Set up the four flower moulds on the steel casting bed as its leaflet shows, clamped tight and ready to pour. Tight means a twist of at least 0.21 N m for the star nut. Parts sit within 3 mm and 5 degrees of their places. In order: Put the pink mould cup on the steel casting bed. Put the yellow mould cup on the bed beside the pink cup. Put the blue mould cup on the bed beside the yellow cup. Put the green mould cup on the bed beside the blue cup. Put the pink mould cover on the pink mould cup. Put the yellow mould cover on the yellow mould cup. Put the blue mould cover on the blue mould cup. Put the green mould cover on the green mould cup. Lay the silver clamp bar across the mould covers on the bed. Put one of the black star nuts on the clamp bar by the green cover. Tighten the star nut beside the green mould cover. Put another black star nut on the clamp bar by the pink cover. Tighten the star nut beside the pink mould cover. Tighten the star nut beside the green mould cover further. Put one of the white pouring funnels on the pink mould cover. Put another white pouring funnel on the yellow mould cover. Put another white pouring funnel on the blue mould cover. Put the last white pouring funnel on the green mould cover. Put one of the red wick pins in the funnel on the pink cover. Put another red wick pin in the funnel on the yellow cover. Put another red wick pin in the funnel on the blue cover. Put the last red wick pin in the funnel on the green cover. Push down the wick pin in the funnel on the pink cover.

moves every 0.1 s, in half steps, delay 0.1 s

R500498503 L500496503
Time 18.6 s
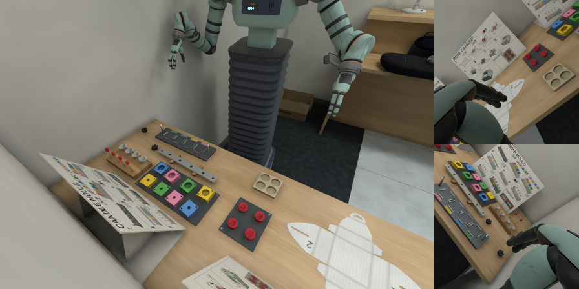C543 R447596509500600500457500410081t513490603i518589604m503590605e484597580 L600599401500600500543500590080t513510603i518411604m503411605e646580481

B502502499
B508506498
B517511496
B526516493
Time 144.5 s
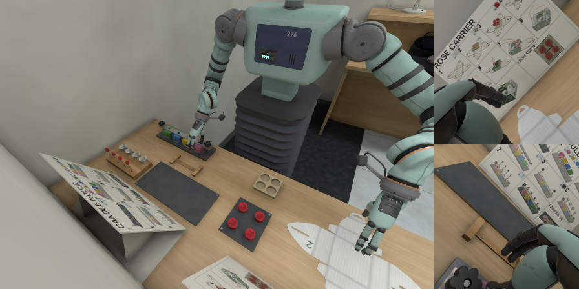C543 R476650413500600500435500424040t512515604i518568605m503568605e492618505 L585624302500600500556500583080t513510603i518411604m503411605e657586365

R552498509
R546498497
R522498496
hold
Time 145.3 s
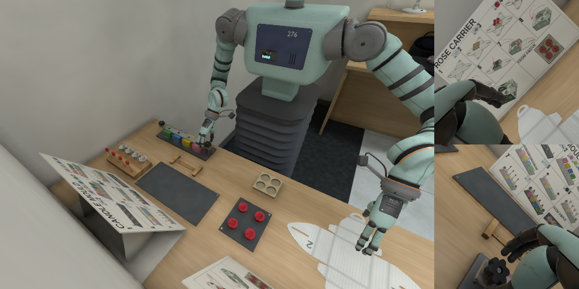C543 R485651414500600500439500421044t512511605i518568605m503568605e496619506 L586624302500600500556500583080t513510603i518411604m503411605e657586365

R502500504498432499500e383450527
R499498502499406497500
R498500503501394498500
R496498502499392497500
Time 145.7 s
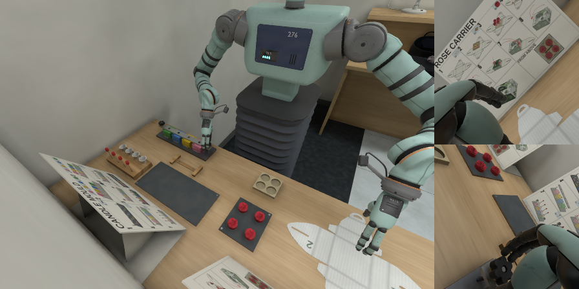C543 R486651414499600500498500400044t512511605i518568605m504568605e468604508 L586624302500600500556500583080t513510603i518411604m503411605e657586365

R496496502501392496500
R496494502499396497500e403406432
R496492499499416497500
R498494499499440497500
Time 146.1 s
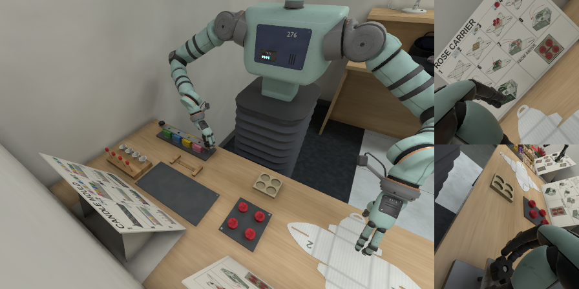C543 R485651414499600500566501425044t512511605i518568605m504568605e447585496 L585624302501600500556500583080t513510603i518411604m503411605e657586365

R500494500499466497500
hold
hold
Rt500503500i500497501m500498501
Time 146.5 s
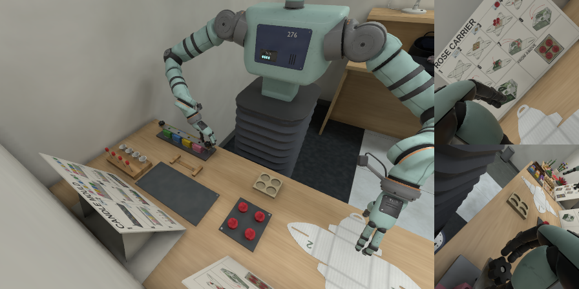C543 R485651414500600500577500436044t512511605i518568605m504568605e445583493 L586624302500600500556500583080t513510603i518411604m503411605e657586365

Rt500509500i500491501m500492501
Rt500512500i500488500m500488500
Rt500512500i500487500m500487500
Rt500502499i500497499m500497499
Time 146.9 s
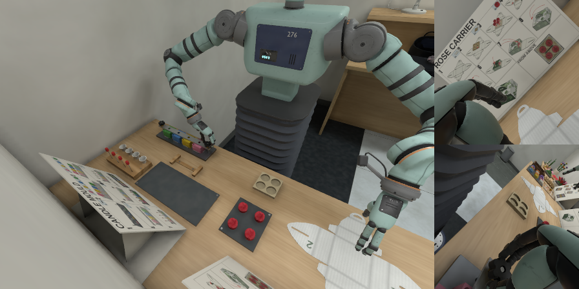C543 R485651414500600500577499436025t512521605i518559606m503559606e445583493 L586624302500600500556500583080t513510603i518411604m503411605e657586365

Rt501506498i500492498
Rt502520493i499485495m500495497
Rt504530487i499478492m500490496
R499498504500504500500t504528488
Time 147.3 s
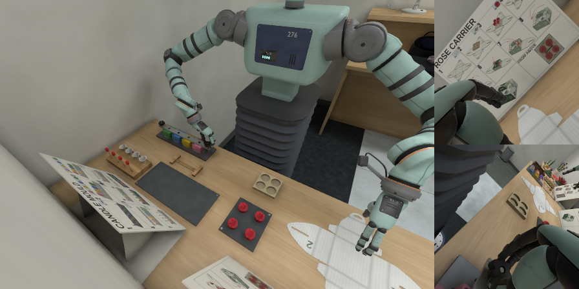C543 R485651414500600500577500436023t512524604i518559606m503559605e445583493 L586624302500600500556500583080t513510603i518411604m503411605e657586365

R501498503500520500500t504529488i499475491m501488496
R501498503502540501500t504528488
R502498504502562501500e529528543
R502498504500582500500t507529487
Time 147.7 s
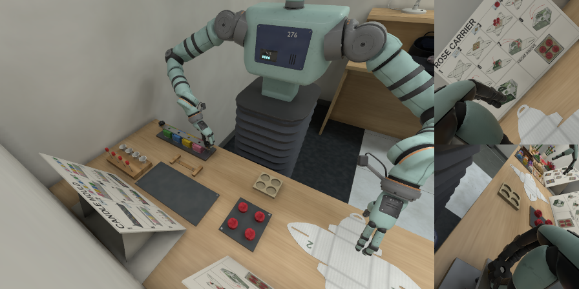C543 R485651414500600501555501417020t508524603i517556605m504558605e448586498 L586624302500600500556500583080t513510603i518411604m503411605e657586365

R503498502499592502500
R503498502499592502500t512529488i499480492m500489496e600592548
R502498501499594502500
R500498500499596502500t514529487
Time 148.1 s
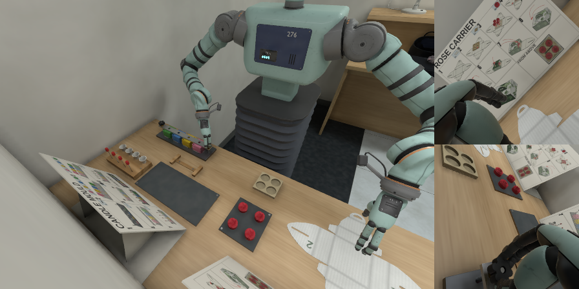C543 R485651414501600500490500400018t505525603i517555605m503557605e468604508 L586624302500600500556500583080t513510603i518411604m503411605e657586365

R500498500499594502500
R500496500501592503500t516529487
R499496502501576503500t517532486i499477491m500488496
R499496502501556503500
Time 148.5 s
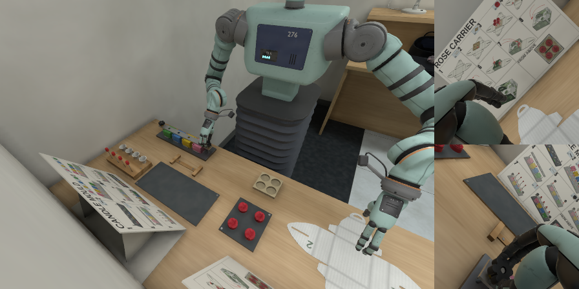C543 R485651413500600500433500426016t503526603i519554605m503555604e497619505 L586624302500600500556500583080t513510603i518411604m503411605e657586365

R499496502502532501500t519532485i498477490
R499496502500512500500
Rt523530487i497480492m501489497
Rt523528489i497481493m501490497
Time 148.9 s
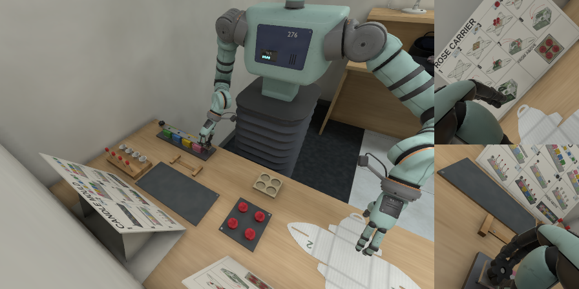C543 R485651413500600500424500435015t503526603i522552605m503555605e503621502 L586624302500600500556500583080t513510603i518411604m503411605e657586365

Rt514521493i496485494m500493498
Rt503507499i495494498m499498499
Rt497500499i498500499m499500499
R502498501t499499499i498501499m500501499
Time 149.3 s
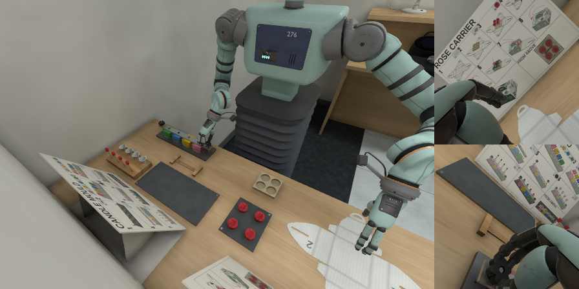C543 R485651413500600500424500435017t502525603i522553605m503556605e503621502 L586624302500600500556500583080t513510603i518411604m503411605e657586365

Rt500499499i499502499m500502499
Rt501498500i499503500m500502500
Rt503493501i500506500m500506500
Rt508486502i499513501m500511501
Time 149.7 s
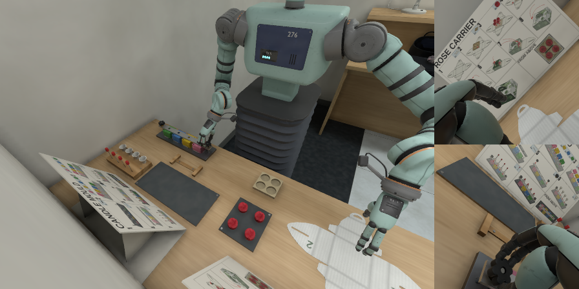C543 R485651413500600500423500436023t501522602i521556605m503559605e504621502 L586624302500600500556500583080t513510603i518411604m503411605e657586365

Rt510485501i499515500m501510500
Rt509491501i497509500m501505500
Rt505498501i497502500
hold
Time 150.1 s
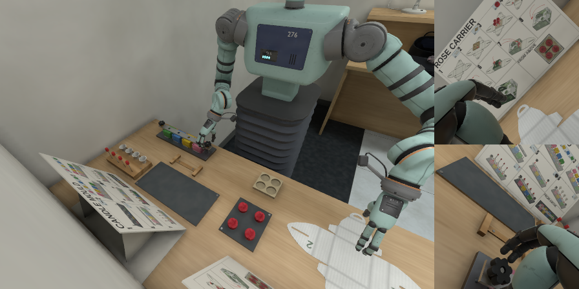C543 R485651413500600500423500436047t512509604i519569605m504568605e504621502 L586624302500600500556500583080t513510603i518411604m503411605e657586365

hold
hold
R499484502t500501500
R498468503e500502493
R489450509500494500500e492500497
